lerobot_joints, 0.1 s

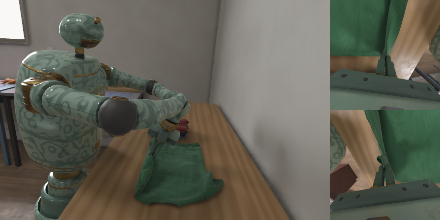R joints 102 33 -98 99 148 -116 16, 430 -149 101, -39 -5 -92, 92 -3 -39, 6. L joints 83 33 -81 104 136 -123 24, 410 125 54, -34 0 -94, -94 1 34, 4. Torso joints 253. Base. Camera 505 -851 501, -5 95 -30, 100 7 5
{"right_j1.pos": 102.2, "right_j2.pos": 33.0, "right_j3.pos": -97.9, "right_j4.pos": 99.2, "right_j5.pos": 147.9, "right_j6.pos": -116.3, "right_j7.pos": 15.6, "right_grip.pos": 6, "left_j1.pos": 82.6, "left_j2.pos": 32.8, "left_j3.pos": -81.1, "left_j4.pos": 104.2, "left_j5.pos": 135.8, "left_j6.pos": -122.6, "left_j7.pos": 23.7, "left_grip.pos": 4, "t1.pos": 253.0, "forward.pos": 0.0, "left.pos": 0.0, "turn_left.pos": 0.0}

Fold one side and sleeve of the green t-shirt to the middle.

{"right_j1.pos": 100.5, "right_j2.pos": 29.7, "right_j3.pos": -98.4, "right_j4.pos": 89.2, "right_j5.pos": 151.4, "right_j6.pos": -119.4, "right_j7.pos": 11.0, "right_grip.pos": 7, "left_j1.pos": 83.2, "left_j2.pos": 31.0, "left_j3.pos": -81.9, "left_j4.pos": 98.3, "left_j5.pos": 139.5, "left_j6.pos": -124.2, "left_j7.pos": 21.0, "left_grip.pos": 1, "t1.pos": 253.0, "forward.pos": 0.0, "left.pos": 0.2, "turn_left.pos": 0.0}
